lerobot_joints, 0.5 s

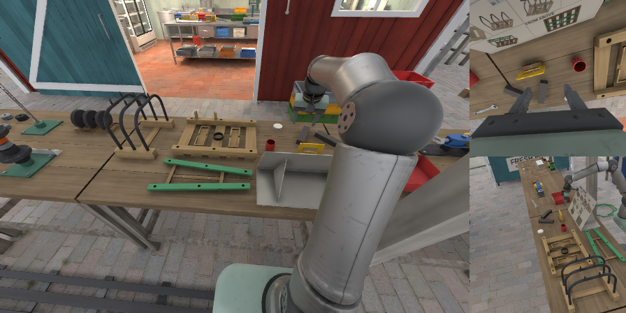R joints 8 21 2 82 -6 63 8, 618 -86 1051, 22 -11 -97, 22 97 -6, 66. Torso joints 426. Base. Camera 13 157 1439, 70 6 -72, 8 -100 0
{"j1.pos": 8.4, "j2.pos": 21.5, "j3.pos": 2.3, "j4.pos": 82.2, "j5.pos": -6.2, "j6.pos": 63.0, "j7.pos": 7.9, "grip.pos": 60, "t1.pos": 425.5, "forward.pos": 0.0, "left.pos": 0.0, "turn_left.pos": 0.0}

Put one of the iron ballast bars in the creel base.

{"j1.pos": 9.5, "j2.pos": 36.5, "j3.pos": -0.4, "j4.pos": 68.2, "j5.pos": -6.8, "j6.pos": 54.5, "j7.pos": 11.7, "grip.pos": 60, "t1.pos": 425.5, "forward.pos": 0.0, "left.pos": 0.0, "turn_left.pos": 0.0}
